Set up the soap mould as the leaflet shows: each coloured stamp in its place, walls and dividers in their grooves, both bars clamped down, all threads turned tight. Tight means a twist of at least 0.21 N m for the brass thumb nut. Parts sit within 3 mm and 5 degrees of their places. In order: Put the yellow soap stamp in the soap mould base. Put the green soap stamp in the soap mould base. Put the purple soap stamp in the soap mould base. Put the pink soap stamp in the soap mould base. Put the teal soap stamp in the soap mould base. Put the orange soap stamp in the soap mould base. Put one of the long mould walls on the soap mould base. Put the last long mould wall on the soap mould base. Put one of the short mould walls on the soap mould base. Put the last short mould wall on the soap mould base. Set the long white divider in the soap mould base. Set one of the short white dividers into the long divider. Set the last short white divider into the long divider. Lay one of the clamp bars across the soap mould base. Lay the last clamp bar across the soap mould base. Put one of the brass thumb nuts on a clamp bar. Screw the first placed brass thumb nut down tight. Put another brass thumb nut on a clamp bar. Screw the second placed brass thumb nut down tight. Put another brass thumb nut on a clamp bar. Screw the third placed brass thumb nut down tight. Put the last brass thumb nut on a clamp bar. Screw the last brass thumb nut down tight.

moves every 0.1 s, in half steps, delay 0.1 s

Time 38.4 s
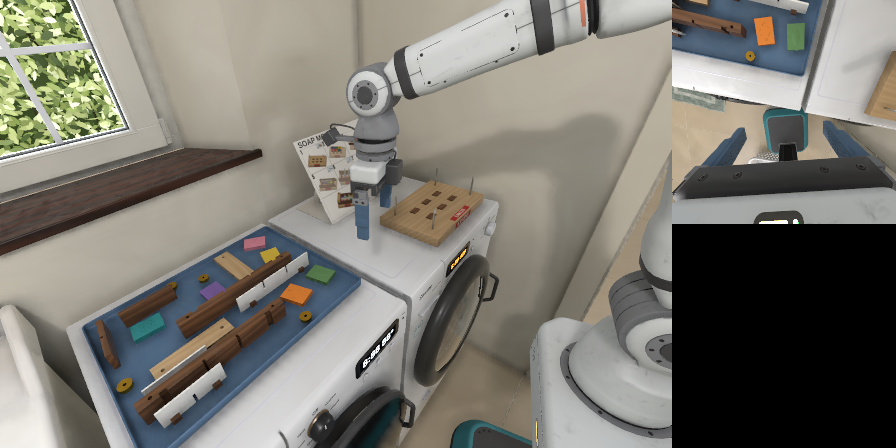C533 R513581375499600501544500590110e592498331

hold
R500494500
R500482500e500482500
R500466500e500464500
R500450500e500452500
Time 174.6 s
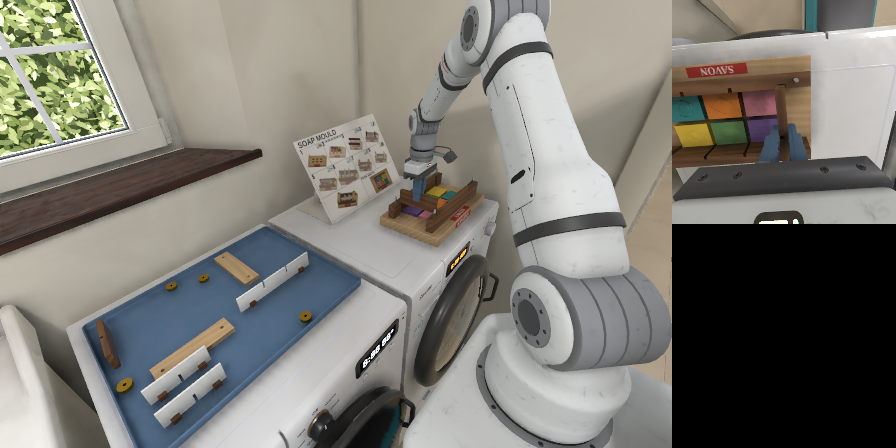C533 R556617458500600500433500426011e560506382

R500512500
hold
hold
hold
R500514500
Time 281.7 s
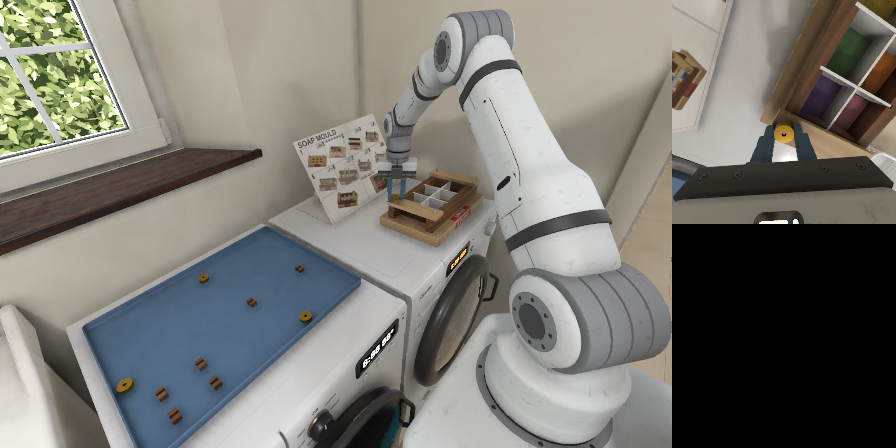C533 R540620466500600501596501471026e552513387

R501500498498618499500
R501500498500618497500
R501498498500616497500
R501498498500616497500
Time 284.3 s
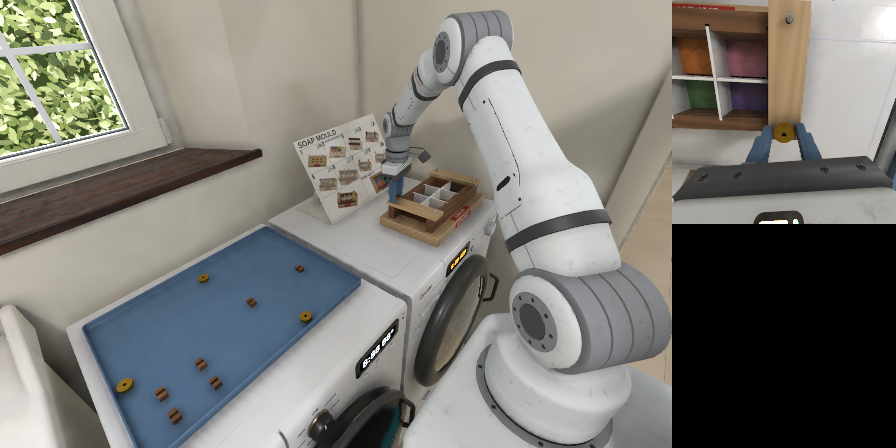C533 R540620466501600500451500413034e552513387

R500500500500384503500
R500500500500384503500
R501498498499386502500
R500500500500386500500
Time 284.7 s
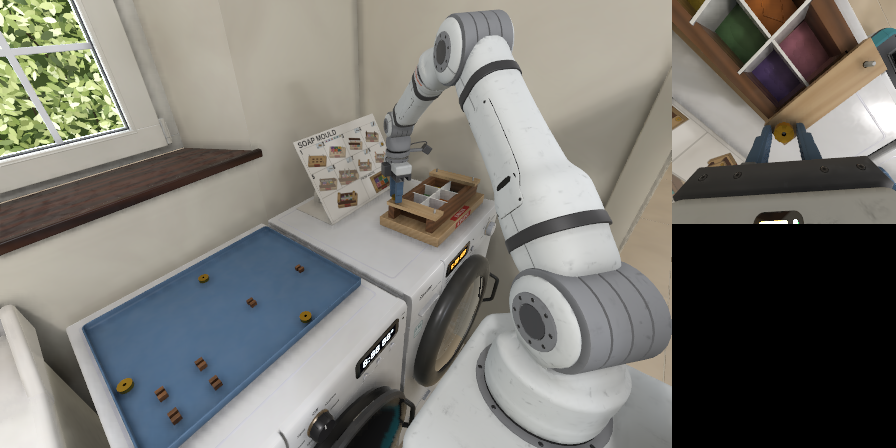C533 R540620466500600500529500404034e552513387

R500500500500384500500
R498500499502384501500
R500498500499386502500
R500500500499386502500
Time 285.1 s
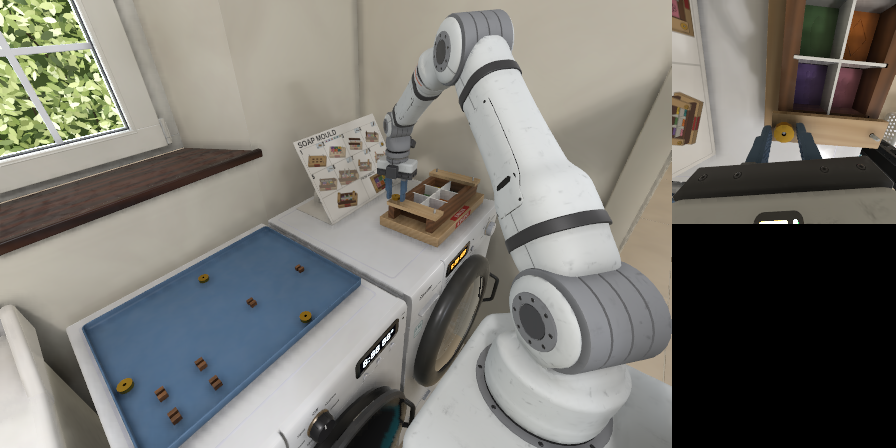C533 R540620466500600501589500455034e552513387

R500500500499384502500
R501500498502384501500
R501498498502384501500
R500500500500386500500
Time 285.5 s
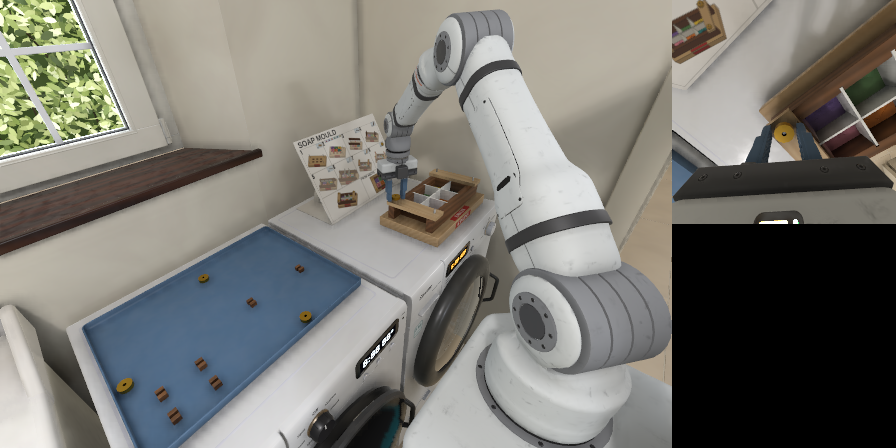C533 R540620466500600500595500533034e552513387

R500500500500386500500
R500500500500384500500
R500498500499384502500
R500500500499384502500
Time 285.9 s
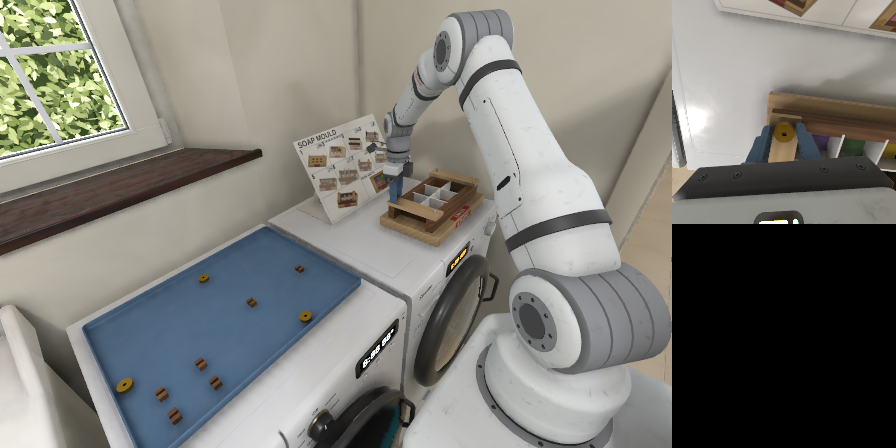C533 R540620466500600500542500591034e552513387

R500500500499386502500
R501498498502386501500
R500498500502384501500
R500500500502384501500
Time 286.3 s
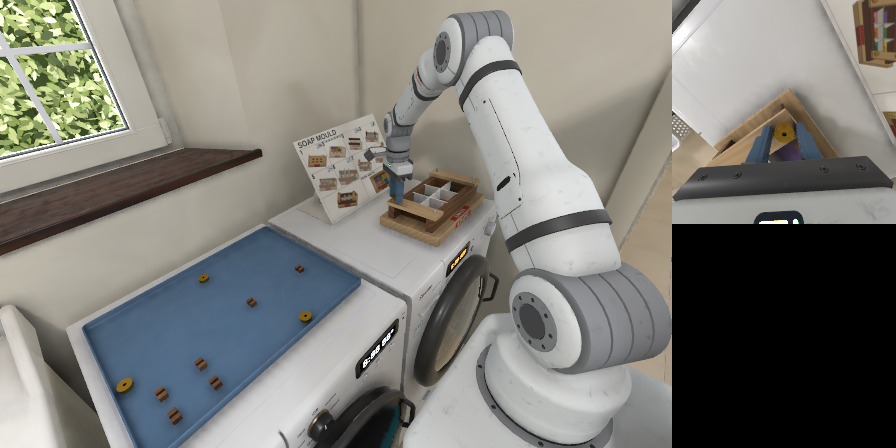C533 R540620466500600500464500593034e552513387

R500500500500408500500
R500500500500452500500
hold
hold
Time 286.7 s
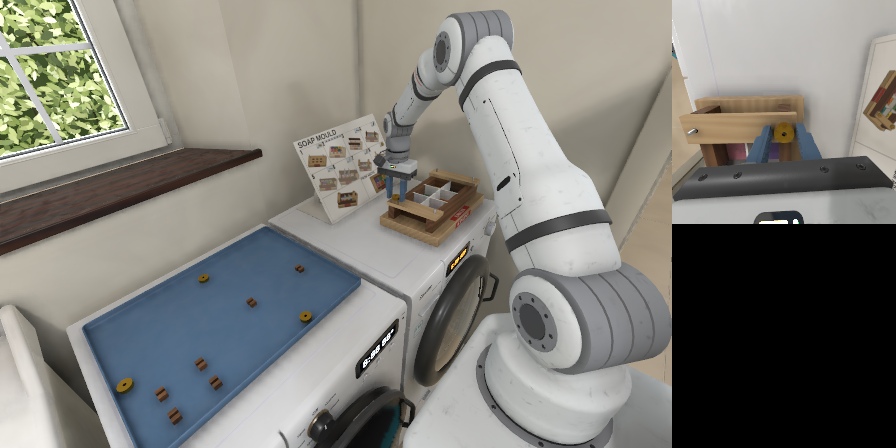C533 R540620466500600500422500563034e552513387

R500500500500500500466
hold
hold
hold
hold
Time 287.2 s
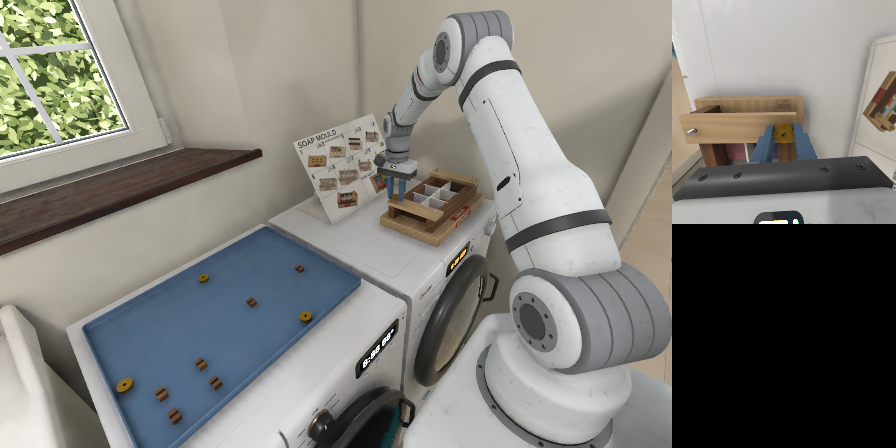C533 R540620466500600500422500563027e552513387

hold
R500498500500524500500
R500498500500568500500
R500498500500602500500
R501498498500614500500
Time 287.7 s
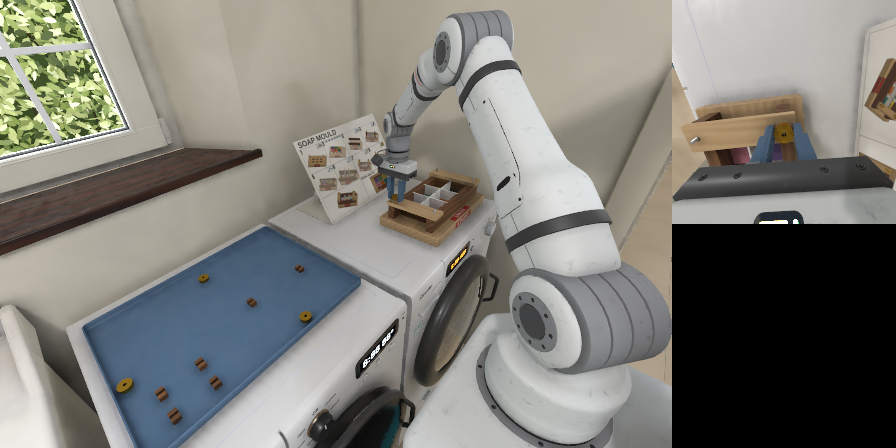C533 R540620466500600500436500577026e552513387

R501498498498614499500
R501498498500616497500
R501498498500616497500
R501498498498616499500
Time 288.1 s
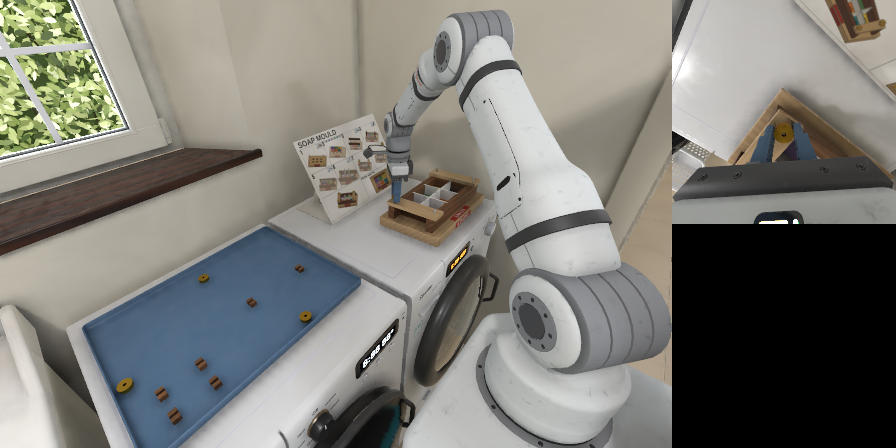C533 R540620466500600500511500599026e552513387

R501498498500614500500
R501498498500614500500
R501498498498616499500
R501498498498616499500
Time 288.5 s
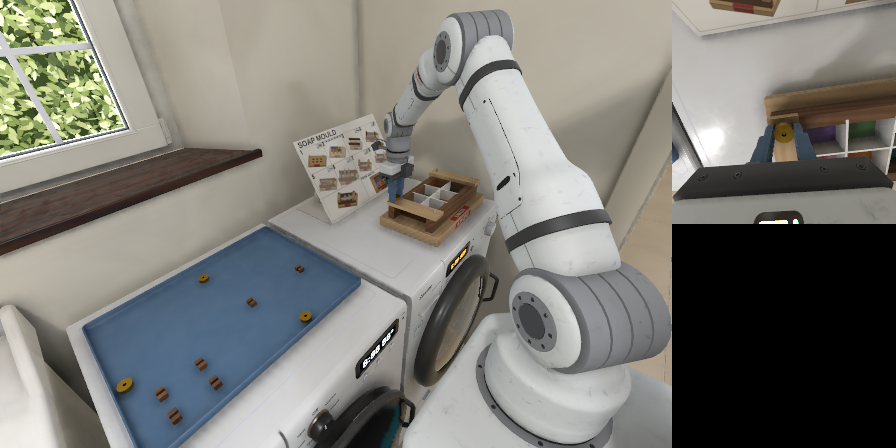C533 R540620466500600500579500562026e552513387

R501498498498616499500
R501498498500616497500
R501498498500616497500
R500498497500614497500
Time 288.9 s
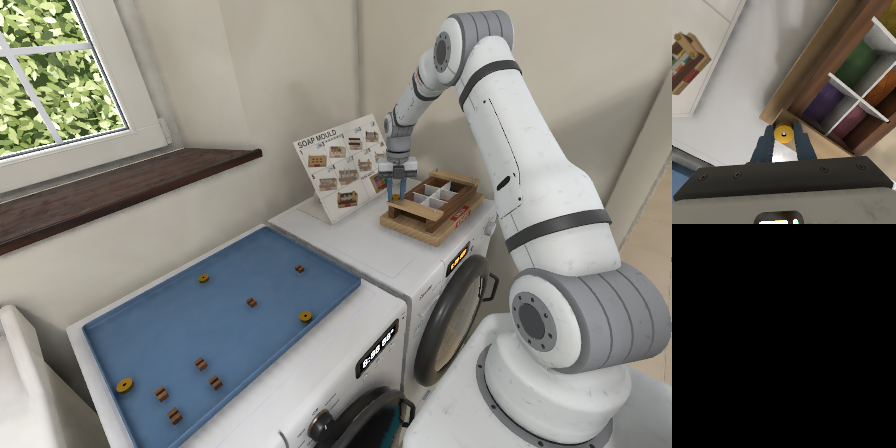C533 R540620466500600500599500485026e552513387

R500498497501614498500
R500498497501616498500
R500498497498616499500
R500498497498616499500
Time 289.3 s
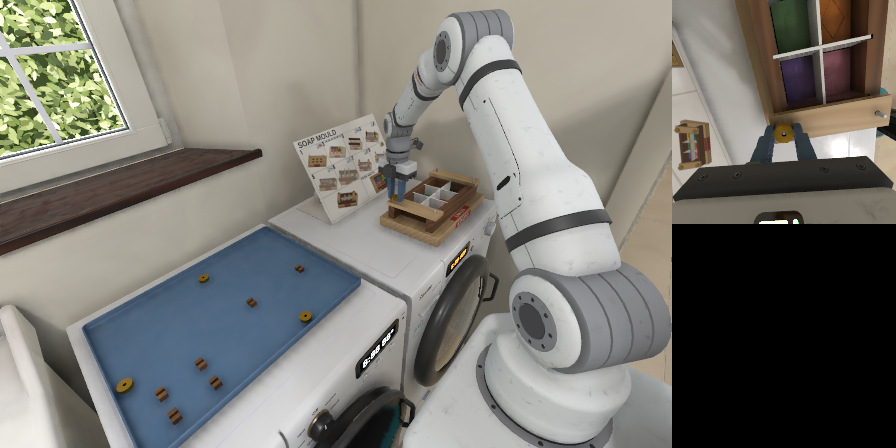C533 R540620466500600501558500419026e552513387

R498498499498614499500
R498498499500614500500
R500498500500616500500
R500498500500616500500
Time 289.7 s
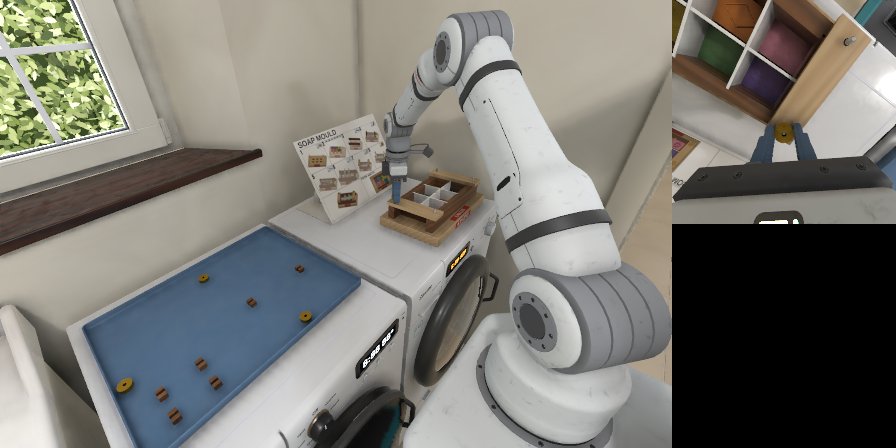C533 R540620466500600500482500402026e552513387

R500498500500616497500
R500498500500616497500
R500498500500592497500
R500498500500548500500
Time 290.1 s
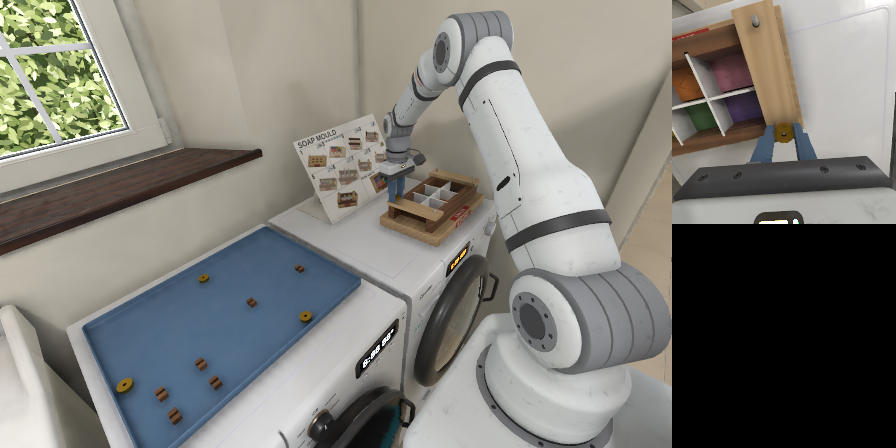C533 R540620466500600500416500445026e552513387

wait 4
R500496500
hold
hold
R500496500500500500510
R500496500500500500508
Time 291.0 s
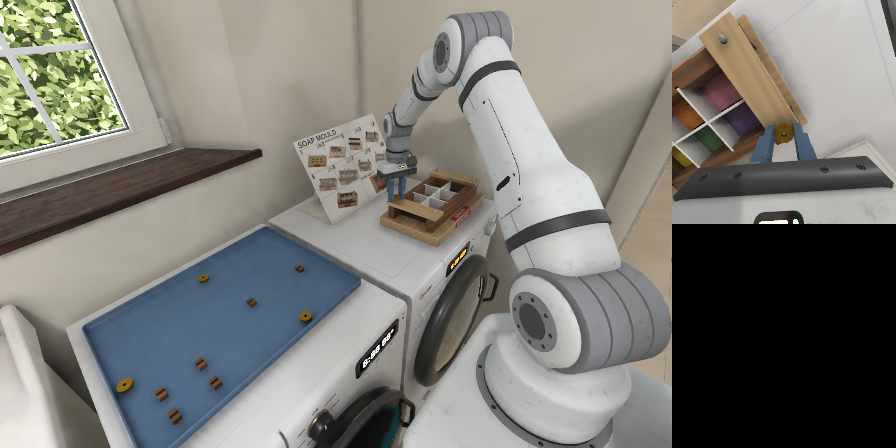C533 R540620466500600500407500464026e552513387

hold
hold
hold
hold
R501500498500476500500
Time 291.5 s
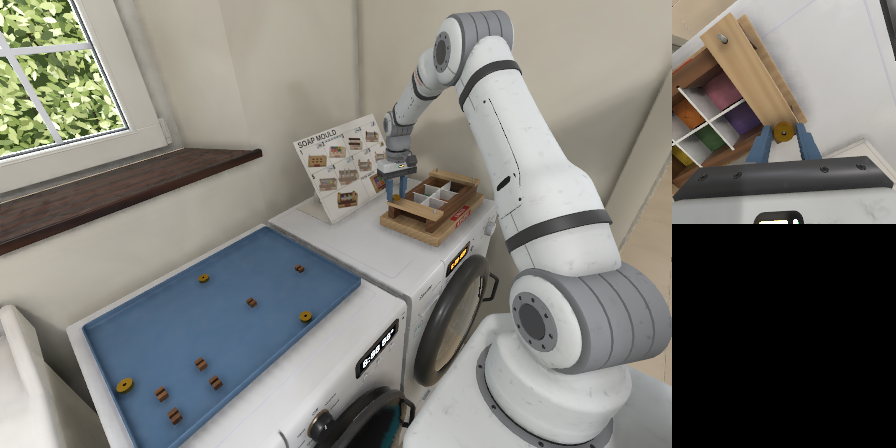C533 R540619466500600500407500464034e552513387

R501500498500434500500
R500500500502400501500
R500500500502386501500
R500498500499384502500
